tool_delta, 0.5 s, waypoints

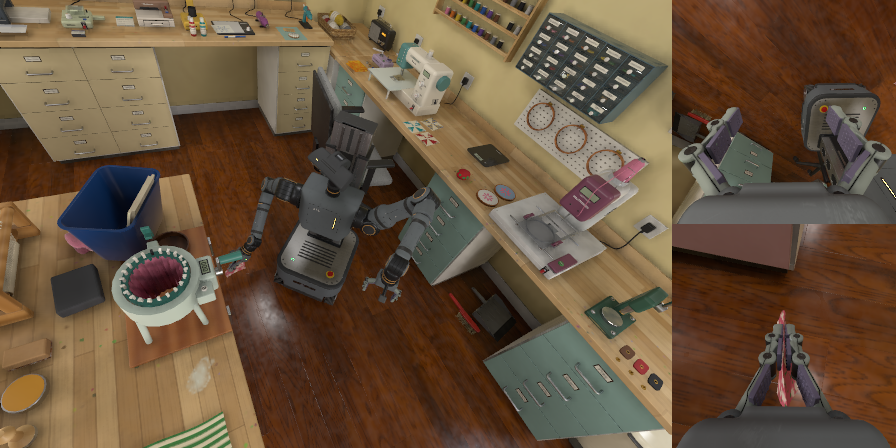R -325 1618 892, -53 74 -40, -60 0 80, 1. L 368 1073 535, 0 100 0, -94 0 33, 106. Camera 1756, 14 77 62, 98 -18 0

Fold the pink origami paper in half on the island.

R509500491500500500499 L500500488500500500500
